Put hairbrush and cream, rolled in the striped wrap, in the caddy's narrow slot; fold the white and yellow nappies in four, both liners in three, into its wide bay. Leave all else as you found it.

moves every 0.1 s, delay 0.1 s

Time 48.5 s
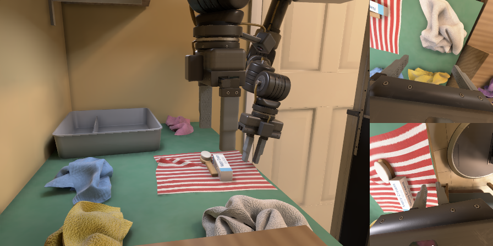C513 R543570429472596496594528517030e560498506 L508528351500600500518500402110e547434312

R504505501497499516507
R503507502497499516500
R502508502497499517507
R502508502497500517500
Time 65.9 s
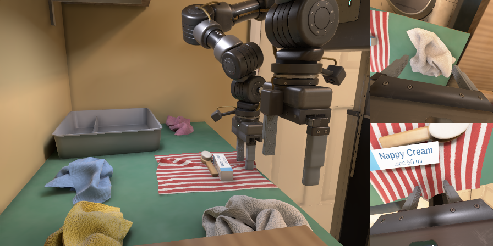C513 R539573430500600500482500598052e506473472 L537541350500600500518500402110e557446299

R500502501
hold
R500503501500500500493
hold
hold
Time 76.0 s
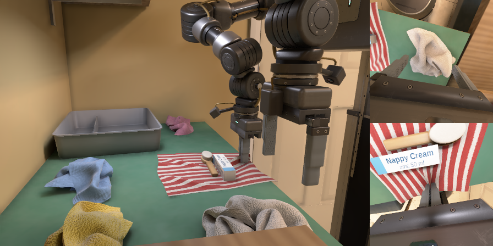C513 R538569430502600501481499598002e505469473 L537541350500600500518500402110e557446299

R491483499501500493500
R489485498501500492500
R487486497501500492500
R487487497502500492500
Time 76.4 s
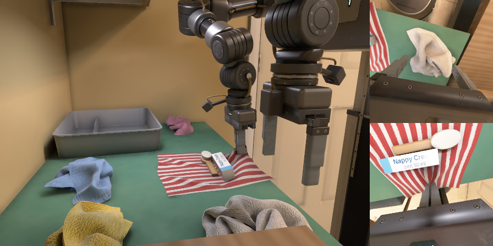C513 R535563430510599502481500598002e503465475 L537541350500600500518500402110e557446299

R486489497502500491500
R485492498502500490500
R484495498502500489500
R483497497502500488500
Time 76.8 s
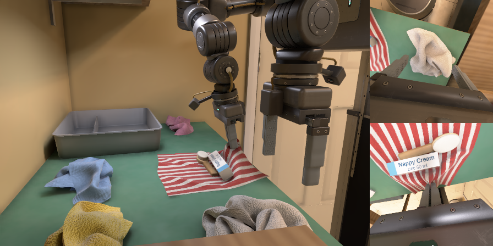C513 R530559429522597505481499598002e502462477 L537541350500600500518500402110e557446299

R483499497502500488500
R486500498502501490500
R490500498501500493500
R495499499
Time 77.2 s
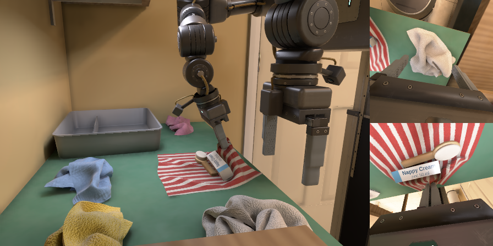C513 R523558428537593507482500598002e503462475 L537541350500600500518500402110e557446299

R498499500500500499500
hold
hold
R503501501500500502500
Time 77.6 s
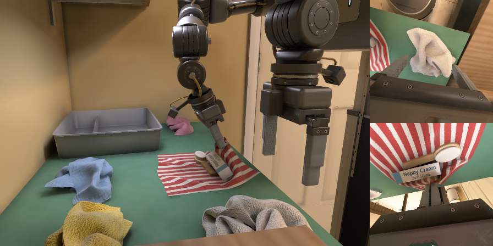C513 R522558427540591508482500598002e503462474 L537541350500600500518500402110e557446299

R506502501500500505500
R510504502499500508500
R512504502498500509500
R513505502497500510500
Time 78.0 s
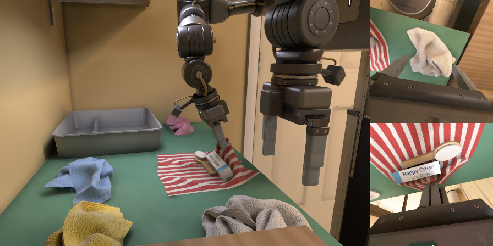C513 R524559428533594507482499598002e502463477 L537541350500600500518500402110e557446299

R513505502498500511500
R512507502498500511500
R512508502498500510500
R511511502498500509500
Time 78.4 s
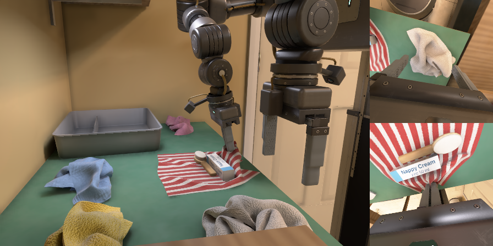C513 R529561428521598504482500598002e502464477 L537541350500600500518500402110e557446299

R511512503498500509500
R510513503499500509500e504507491
R510513502499500509500e504507491
R509514501499500507500e505509490
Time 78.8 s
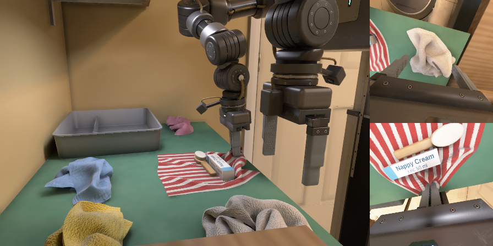C513 R533566429508600502482500598002e504467474 L537541350500600500518500402110e557446299

R508514501499500505500
R506513501499500504500
R504509501
R502505501
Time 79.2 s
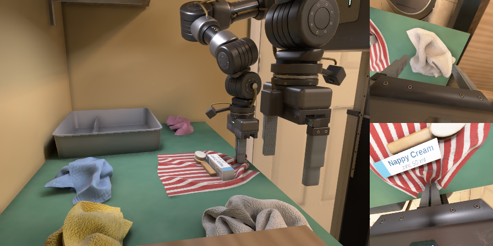C513 R536571430501600500482500598002e505471472 L537541350500600500518500402110e557446299

R501502501
hold
hold
R500500500500500500513
hold
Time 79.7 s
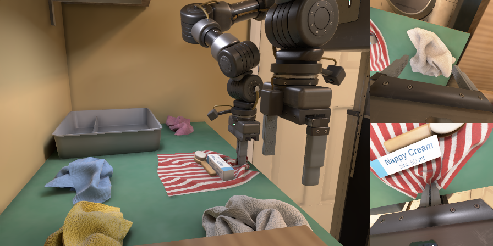C513 R537572430500600500482500598002e506472472 L537541350500600500518500402110e557446299

hold
hold
R500500501500500500530
hold
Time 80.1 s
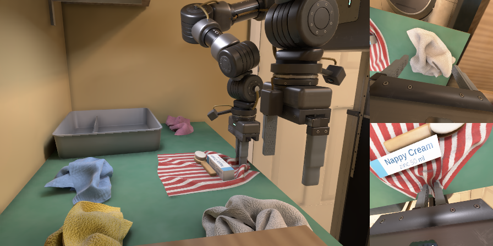C513 R537572430500600500482500598015e506472472 L537541350500600500518500402110e557446299

hold
R500499500
R500495501
R499488503
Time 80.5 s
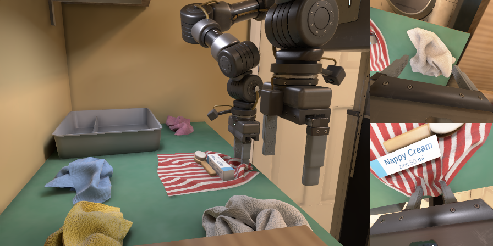C513 R536572430500600500482500598045e505472473 L537541350500600500518500402110e557446299

R498483505
R498480506
R499480505
R499480505
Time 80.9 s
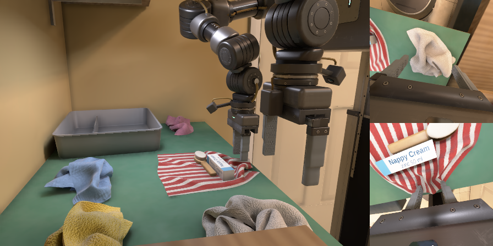C513 R536566432500600500482500598045e504468474 L537541350500600500518500402110e557446299

R498482505
R499485504
R499491503
R500496501
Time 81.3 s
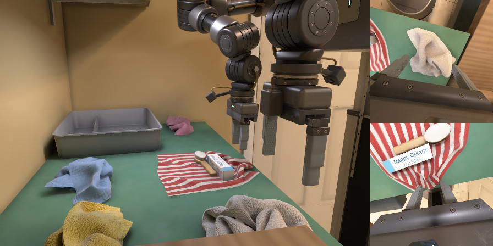C513 R535559434500600500482500598045e502462476 L537541350500600500518500402110e557446299

hold
hold
hold
R499499507 L500501503500504500500
R497499515 L501501505500508500495
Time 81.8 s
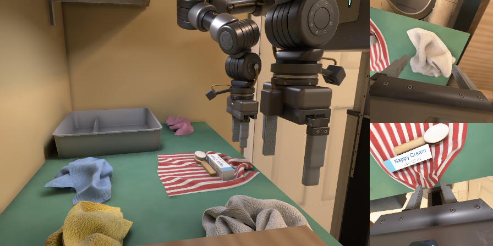C513 R535558434500600500482500598045e502461477 L537541350500600500518500402110e556446300

R495499525 L501502509500514500500
R493499531 L501503511500518500495
R493499535 L501503513500520500500
R492498536e495495534 L501503513500521500496
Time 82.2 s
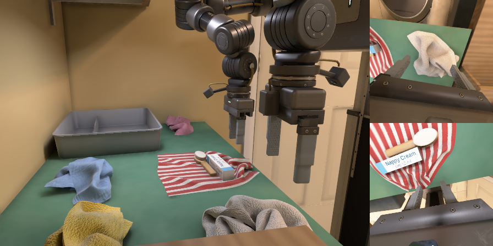C513 R534558442500600500482500598045e500461484 L537542353500600500502500400101e554447301

R493498536e495493536 L502503512500521500500
R493498535 L502503512500521500496
R493499535 L502504512500521500500
R493499534500500501500 L501504512500521500497
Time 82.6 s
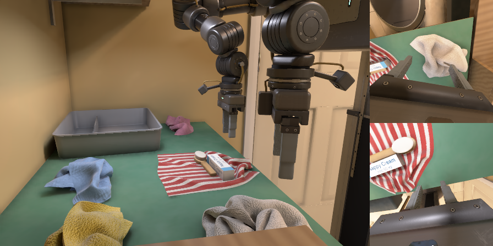C513 R530557457500600500482500598045e498459502 L538543358500600500470500404093e549448306

R494499529 L501503512500521500500
R495499522 L501503512501521500496e491500509
R497499511 L502503512501521500500
R499499504 L502503512500520500497
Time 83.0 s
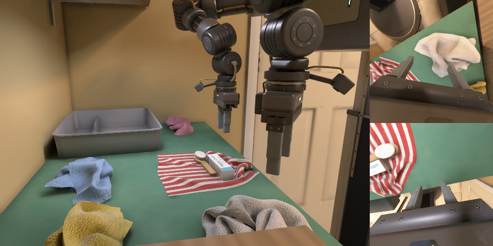C513 R528557468499600500482500598045e498458512 L538545363500600500445500417086e546449309

L501503512500521501500
L501504512500521500496
L502503512500521500500
L502503512500520500496
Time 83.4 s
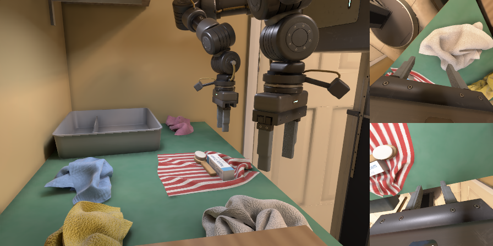C513 R528557468499600500482500598045e498458512 L539546367500600500424500435079e542451314

L502503512500521500500
L501504512500521500497
L501503512500521500500
L501503512500520500497
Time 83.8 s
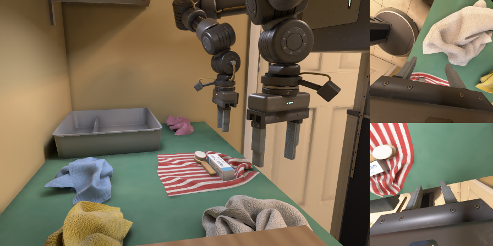C513 R528557468499600500482500598045e498458512 L539547372500600500410500456072e539452317

L502504513500520500500
L502505515500521500500e490504515
L502506517500521500500e488502517
L502506517500521500496e489504518
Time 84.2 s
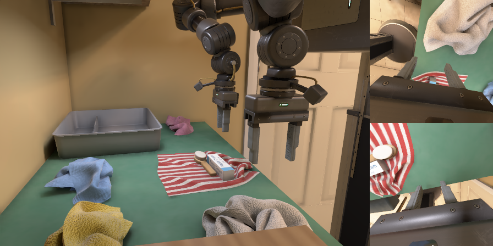C513 R528557468499600500482500598045e498458512 L540549377500600500401500483069e536454322

L503507518500520500500
L502506519500521500497
L502507519500521500500
R500500500 L502507519501521500500
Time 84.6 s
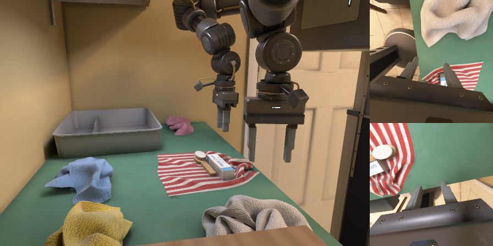C513 R528557468499600500482500598045e498458512 L541551384500600500401500511062e532456330

L503506519501521500500
L503506518500520500496
L503507518500520501500
L502507518500521501500
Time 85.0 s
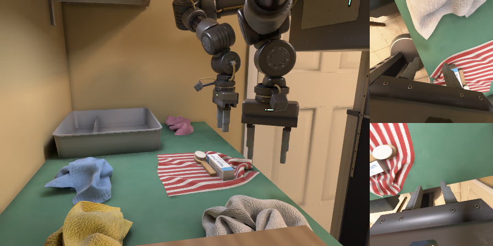C513 R528557468499600500482500598045e498458512 L542554391500600500408500538058e529459337

L502507519500521500500
L502506519500521500496e493504522
L503507519500521500500e493503522
L503506518500521500500
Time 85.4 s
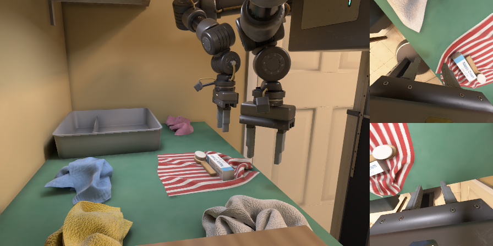C513 R528557468499600500482500598045e498458512 L542556398500600500422500563054e526462346

L503507518500520500500
L502507518500520500495
L502507518500521500500
L502506519500521500500
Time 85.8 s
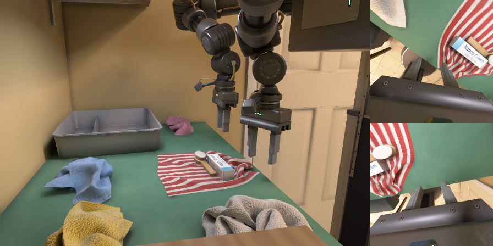C513 R528557468499600500482500598045e498458512 L543560406500600500445500584049e524465356

L503506519500521500500
L503507518500520500497
L503509516500518500500
L502512513501515501500
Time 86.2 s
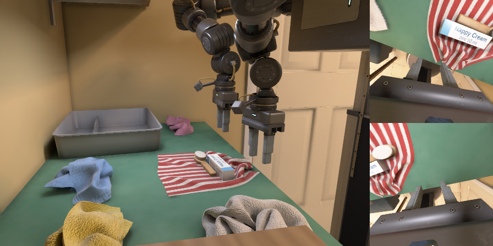C513 R528557468499600500482500598045e498458512 L544562413500600500471500596046e523468364

L501517508501509500500
L501521504500504500500
L501520501
L501515501
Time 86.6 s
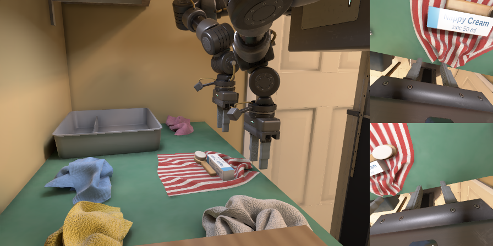C513 R528557468499600500482500598045e498458512 L545568416500600500481500598046e524472366

L500508500
hold
hold
L500500500
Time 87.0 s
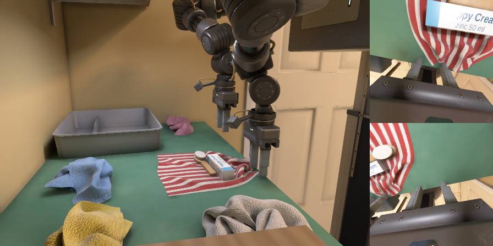C513 R528557468499600500482500598045e498458512 L545572416500600500481500598046e525475366

hold
L500500500500500500493
L501500499
L501500498500500500489
L501500498
